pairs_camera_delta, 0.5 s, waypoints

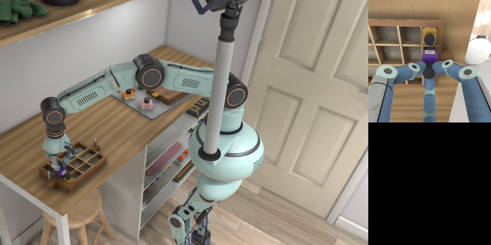R -473 158 1371, -12 78 61, -86 22 -45, 12, tips 0 -15 144, 11 7 144, -12 7 144. Base. Camera 1115, 13 -79 -60

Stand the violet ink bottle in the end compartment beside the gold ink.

position x=-1 y=+4 z=+3 rotation rx=+0.8 ry=+0.1 rz=-0.7 grip=-12 thumb thumb_x=+0 thumb_y=+15 thumb_z=-9 index index_x=-17 index_y=-11 index_z=-12 middle middle_x=+16 middle_y=-11 middle_z=-11 | base forward=+0 left=+0 turn_left=+0.0
